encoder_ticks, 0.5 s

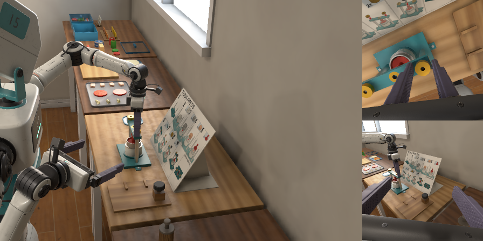R joints -1 55 53 133 -59 77 -2, 346 -249 1255, 56 80 -23, 77 -60 -21, 128. L joints 116 51 -115 93 -74 85 29, 491 306 1026, 0 0 -100, -14 -99 0, 39. Torso joints 395. Base. Camera 368 -1322 1926, 16 87 -46, 99 -15 6
2041,2676,2653,3564,1378,2919,2029,128,3368,2632,742,3101,1205,3020,2381,39,395,0,0,2048

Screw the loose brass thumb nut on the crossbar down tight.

2041,2675,2653,3564,1378,2919,2028,128,3413,2619,675,3104,1234,2986,3098,39,395,0,0,2048
